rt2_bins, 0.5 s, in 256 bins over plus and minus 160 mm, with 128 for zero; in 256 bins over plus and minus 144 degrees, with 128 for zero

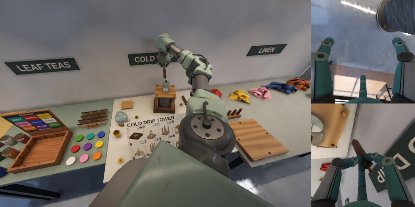R 454 -786 343, 20 -50 -84, 47 -71 53, 13, tips 0 -11 144, 16 4 145, -15 4 145. L 95 538 374, 0 0 -100, 0 -100 0, 142, tips 0 82 147, 71 -41 147, -71 -41 147. Base. Head -57 43. Camera 70 -71 696, 40 -61 -69, -84 -55 0

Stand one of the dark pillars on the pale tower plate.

0 147 171 132 122 120 128 255 128 128 128 128 128 128 128 128 128 128 128 128 128 128 128 0 128 128 128 128 128 128 128 128 128 128 128 128 128 128
